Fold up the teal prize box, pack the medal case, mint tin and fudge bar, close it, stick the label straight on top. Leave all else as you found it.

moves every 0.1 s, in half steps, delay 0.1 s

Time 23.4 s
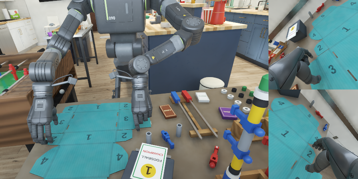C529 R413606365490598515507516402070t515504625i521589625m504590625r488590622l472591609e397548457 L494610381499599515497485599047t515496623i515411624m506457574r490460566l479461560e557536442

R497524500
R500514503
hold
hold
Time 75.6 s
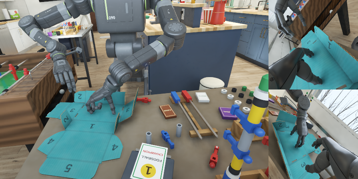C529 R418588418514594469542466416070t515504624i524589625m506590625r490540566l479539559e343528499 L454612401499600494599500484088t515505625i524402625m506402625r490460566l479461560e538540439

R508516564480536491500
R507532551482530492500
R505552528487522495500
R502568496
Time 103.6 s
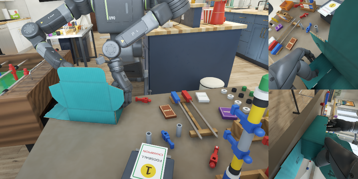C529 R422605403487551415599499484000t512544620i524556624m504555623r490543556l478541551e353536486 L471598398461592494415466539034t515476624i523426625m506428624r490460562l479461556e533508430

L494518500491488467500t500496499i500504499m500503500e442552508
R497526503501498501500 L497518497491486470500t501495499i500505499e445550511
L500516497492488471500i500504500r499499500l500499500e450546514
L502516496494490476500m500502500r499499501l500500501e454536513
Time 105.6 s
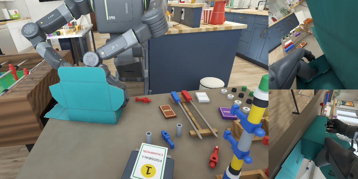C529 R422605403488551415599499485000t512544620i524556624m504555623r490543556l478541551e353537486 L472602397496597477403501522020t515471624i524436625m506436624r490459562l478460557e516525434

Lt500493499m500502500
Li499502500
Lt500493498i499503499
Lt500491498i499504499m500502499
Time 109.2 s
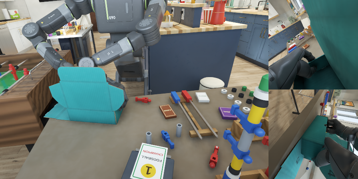C529 R422605403487551415599499485000t512544620i524556624m504555623r490543556l478541551e353537486 L473604397511596476403516519005t515463623i523442624m506442623r490456556l478458551e509535439

L489530503t500501500i499500500m499500500r500500501e488528517
L486528502t500501500r500500501e484526515
L482526504i500501500e483526516
L479526504e481524518
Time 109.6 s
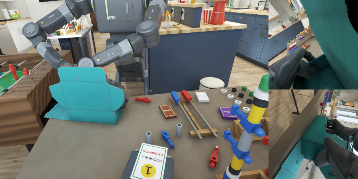C529 R422605403488551415599499485000t512544620i524556624m504555623r490543556l478541551e353537486 L473605397512596476403517519008t515463622i522440625m505441624r490455556l478458551e509537440

L479526504496500501500t500502501i501500500m501498501r500504509l501502508e481524518
L479526504t500498500i501502499m501501500r500504507l501502507
Lt501495499i500505499m501503499r500503503l501501502
Lt501494498r500500499
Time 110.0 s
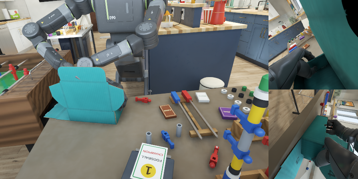C529 R422605403488551415599499485000t512544620i524556624m504555623r490543556l478541551e353537486 L471604397513596477403517519012t515463623i524436626m506437625r489457561l479461557e508539441

Lt501496499i499507498
Lt499508502i500502499m500502500r501504507l500500503
Lt499510503i500502499r501506508l500499503
L486522502t499512502i500500499m500499500r501505509l500500503
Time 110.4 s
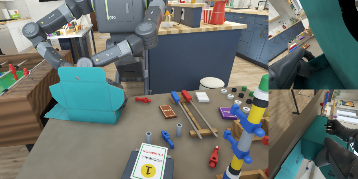C529 R422605403487551415599499485000t512544620i524556624m504555623r490543556l478541551e353537486 L471604397513596477403518518012t515464623i524436626m506437626r490457561l478460556e508539441

L491508503t500505501r500503508l500500502e505516506
L497496500496500504500t500504500i500500499m500498499l501501502e517516503
L501492499496500507500
L504490499497502511500t500504500i500500499m500498499r501500503
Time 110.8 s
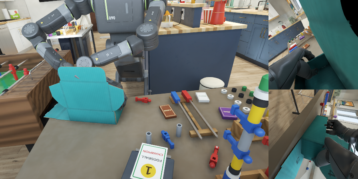C529 R422605403488551415599498485000t512544620i524556624m504555623r490543556l478541551e353537486 L471603397512597477403516519025t515472624i524432626m506433626r490461568l479461559e509540441

L506490497500502514500i499499499m500498499r501499501
L504492496501502513500r500499497
L504496496i500499500m500499500
Li500499501
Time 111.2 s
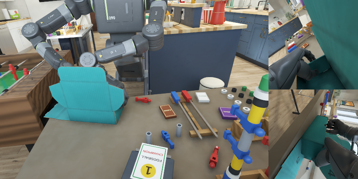C529 R422605403487551415599499485000t512544620i524556624m504555623r490543556l478541551e352537486 L471601397504597477402509520029t515475624i523431625m506431625r490460568l479461560e515540440

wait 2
Lr500499499
hold
L500502494
L502504493
L502504493
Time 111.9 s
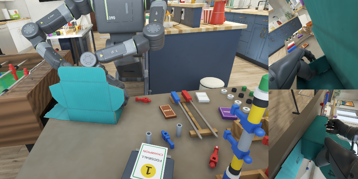C529 R422605403488551415599499485000t512544620i524556624m504555623r490543556l478541551e352537486 L471601397503597476402508520030t515475624i523431626m506430625r490460566l479461560e515540440

L502504496
hold
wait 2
R500520503t506517493i497487496m501491496 L501502499t500498500i500501500
R500514503t506513495i497489496m501493497 L503502500500502503500t501494499i500503499m500502499r500500499l500500499
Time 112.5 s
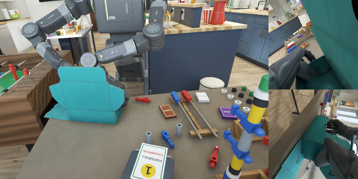C529 R422605403488551415599499485000t512544620i524556624m504555623r490543556l478541551e353537486 L472602397503597476402508520030t515475624i523431626m506430625r490460566l479461560e515540440

R499508501t505510497i498491497m501494498 L504502502501502504500t500498500i500503500m500502500r499500500l499500500
R499504501t505509497m501495498 Lt500496500i500505500m500504500r499500500l499500500
Rt505508498i499493498m501496498 L506500503501500504500t500501500r500500501l500500501
Rt504508498m500497498 L506502503i500499500m500504500l501500500
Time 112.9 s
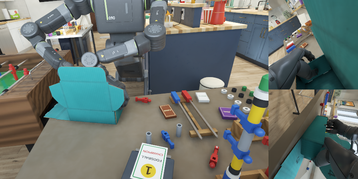C529 R422605403488552415599499485000t512542621i524556625m506555624r490543556l478541551e352536486 L472602397501597477402506521024t515472624i523434625m506433625r490460566l478461560e517541440

Rt503507498i498494498 Lm500504501
Ri499495498 Lt500496499i500503499m500501500r500500499
Rt503509497i499493498m500495499 L501500501t500491499i500506499m500501499r500500498l500500498
Rm500496499 Lt500490498m500502498r500500497l500500497
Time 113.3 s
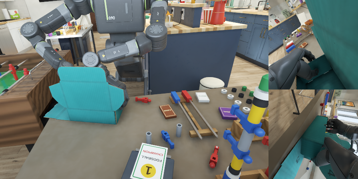C529 R422605403487552415599499485000t512542622i523556625m506555624r490543556l478541551e352536486 L472602397500597477402505521023t516473624i524434625m506436626r490460566l479461560e518541440

Lt500491498i499505499m500503498r500500497
Lt500492498i499506499m500505499r500500497l501500497
Lt500493498i499507498m500505498r500500497
Lt500492498i499507498r500500497l501499498
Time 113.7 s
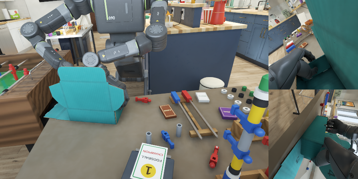C529 R422605403488552415599499485000t512542622i524555625m506555624r490543556l478541551e352536486 L472602397500597477402505521014t516467623i523437625m506438624r490460563l479461556e518541440

Lt501492498i499507498m499505498r500500497l500499498
Lt501492498l500500498
Li499507498r500499497l500500498
Li499507498m500505499l500499498
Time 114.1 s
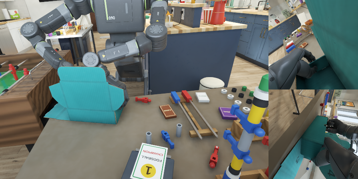C529 R422605403488552415599499485000t512542622i524555625m506555624r490543556l478541551e352536486 L472603397500597477402505521008t516463623i523440625m506440623r490460559l479460554e518541440

Li499507498
Lt501493498r500499499l500499499
R511506495 L509498497i499508498l500499499
R527504485500496503500 L527498494501498501500r499499499
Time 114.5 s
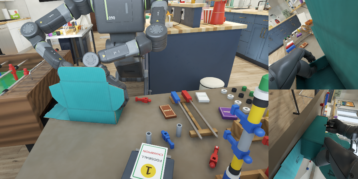C529 R422605403488552415599499485000t512542622i524555625m506555624r490543556l478541551e352536486 L473603397500597477402505521007t515463623i523440625m506441624r490459557l478459552e518541440

R542504477500494503500 L543498490500494500500t501492498r499499499
R549504476500494500500 L551500487500494500500t501490497m500504499
R552506476500494500500e532506458 L553500486500494500500r500499499
R550506477500494500500e534506460 L553498486500494500500t501489496
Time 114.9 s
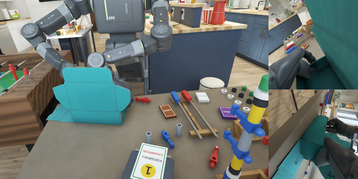C529 R429605399490551415599500488000t512542622i524556626m506555624r490543556l478541551e355537481 L479603395500597477402505518006t515464624i523443624m506444623r490458556l478458551e524541439

R550504475501492501500i499494498 L553498486500492500500t501488496m500502499
R549506476501492501500 L553498486500492500500
R550506475 L553500486500492500500e535492497
R550506477500494500500 L551498487500494500500
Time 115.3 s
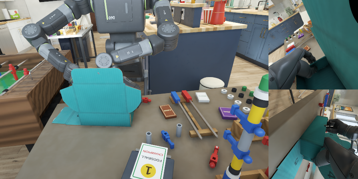C529 R438605395494552415600500493000t512542622i524556626m506555624r490543556l478541551e361537474 L489603393501597477401505514006t515465624i523444624m506444623r490457556l478458551e531541439

R550504477500492500500 L551498487500494500500
R550504477500492500500 L553498489500492500500
R549504476499494501500 L551498487500492500500m500502500
R549506476499494501500 L550498489499494499500
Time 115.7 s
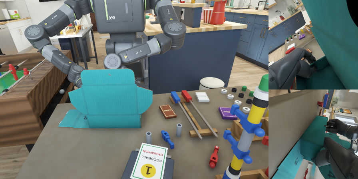C529 R448605390498552414600499497000t512542622i524556626m506555624r490543556l478541551e368538468 L499603390502597478400504509005t515464623i523443624m506444623r490457556l478458551e538540439

R540506481501494501500 L538498491499496499500
L521498496
hold
hold
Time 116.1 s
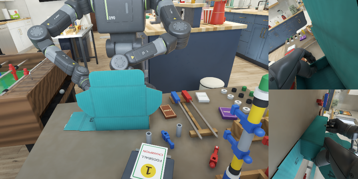C529 R454605386500552414600500500000t512542622i524556626m506555624r490543556l478541551e374538463 L505603388503597477400505506005t515464623i523443624m506444624r490457556l478458551e542539439

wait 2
R503504503 L500498503
L498496504
hold
L498496504
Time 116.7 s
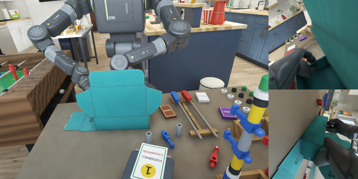C529 R454605387500552414600500500000t512542622i524556626m506555624r490543556l478541551e374538463 L505602389504597477400505506005t515464623i523443625m506444624r490457556l478458551e542539439

Li499507498
hold
Rt503509497i499495498m500498499
Rt501504499i499497499m500499500
Rt500499500i500501500m500501500
hold
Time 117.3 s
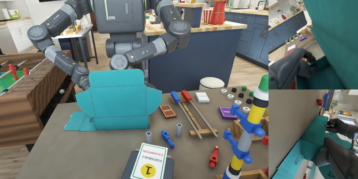C529 R454605387500552414600500500000t512541622i524556626m506555624r490543556l478541551e374538463 L505602389504597477400505506005t515463623i523443625m506443624r490457556l478458551e543539439

Rt500498500i500502500m500502500
Rt501498500i500502500m500502500
Rt501497500i500503500m500504500
Rt502497500m500503500
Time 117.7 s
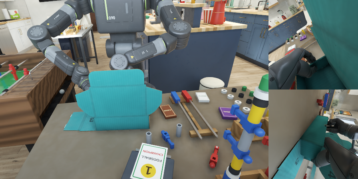C529 R454605387500552415600500500004t511539622i524558626m506557624r490543556l478541551e374538463 L505602389504597477400505506005t515463623i523443625m506443624r490457556l478458551e543539439

Ri500502500
Rt502498500
hold
hold
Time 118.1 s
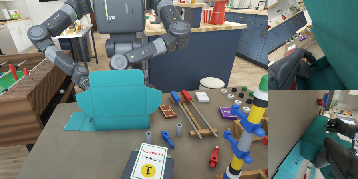C529 R454605387500552415600500500009t511536622i524561626m506560624r490543556l478541551e374538463 L505602389504597477400505506005t515463623i523443625m506443624r490457556l478458551e543539439

hold
Rt502501501
Lt501490497
R500486503 Lt501495499i500503499m500501499
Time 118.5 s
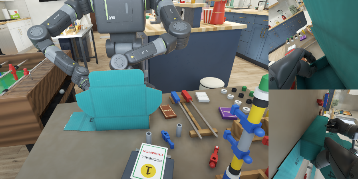C529 R454605387500552415600500500010t512535622i524561626m506560624r490543556l478541551e374538463 L505602389504597477400505506005t515463623i523443625m506443624r490457556l478458551e543539439

R497460503t502502500 Lt500501500i500499500m500499500
R491446503504500496500t503492501i500508500m500507501r500499502l500499503
R484452504516500491500t501489501m500509501r500498506 Lt500501500i500498500m500498500
R477468508529500487500r500498504l501497504 Lt500501500i500498500m500498500
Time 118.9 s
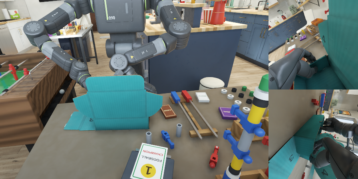C529 R453599387501554416600499500017t515532623i524565626m506564625r490542557l478541553e372533462 L504602389503597477400505506010t516466624i524441625m506441625r490457556l478458551e543539439

R473474506534500484500r500497504l501499504 Lt500502500i500497500m500497500
R473476506536500483500r500498504l500500503 Lt499509500i500491500m500491500r500501502l500501501
R471478508536500483500l500500503 Lt499511500i500491500r500502506l501502505
R471478508536500483500 Lt499510500i500494500r500501505l500502504
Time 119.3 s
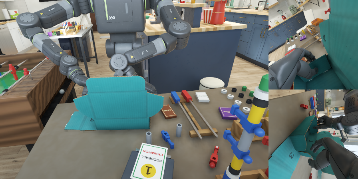C529 R448595389508571430599488499029t514525624i524569626m506569625r490539563l478539557e367523461 L504602389503597477400505506023t515472624i524434625m506435625r490458557l478459551e543539439

R473478506536500485500r500501502 Lt500507500i500499500r500501503l501502504
R472482505536502485500l501500501 Lr500500502l501502503
R472486502536504488500t501499501m500501500 Lt500501500r500500502
R470496501536508491500t501494501i499506500m500506500 Lr500500502l500500502
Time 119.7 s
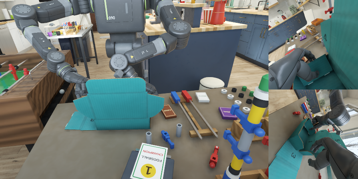C529 R443592390516584448597478494029t514525624i524569626m506569625r490540565l479539559e365514460 L504602389504597477400505506035t515481624i524431625m507431625r490459562l479462557e543539439

R470500498535510497500t501493501i499507500m500507500 L501498501t500498500r500500502
R468508498534512501500t500494500 Lr500500502
R466512493534514504500 Lt500497500r500500502l500499501
R465518492534516507500 Lt500497500
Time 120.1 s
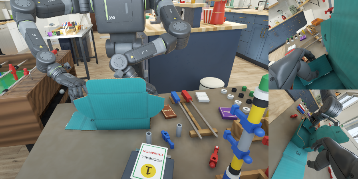C529 R436593390515594468596479482043t515518625i523576626m506576626r490540566l479539559e368507457 L504602389504597477400505506034t515480624i524431625m507431625r490459564l478461558e543539439

R465518489535518508500e536484474 Lt499497500
R465520489534518509500e536490477 Lt499497500
R463520491534518509500e535500478
R473516495525514506500e526506484 Lt500498500i500501500
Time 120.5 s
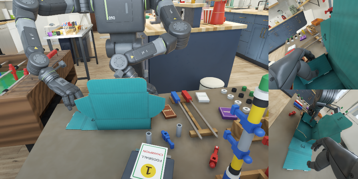C529 R429598389508599489594489467044t515517625i523576626m506576626r490540566l479539559e374503453 L504602389503597477400505506031t515477624i524431625m507431625r490459565l478461559e543539439

R487508498514508503500e514506492 Lt501494499i500503500m500502500r500500499l501500499
Re507502496 Lt500496500i500502500m500501500r500500497l501500497
R501496501 Lt500496499i500503499m500502500
Lr500500497
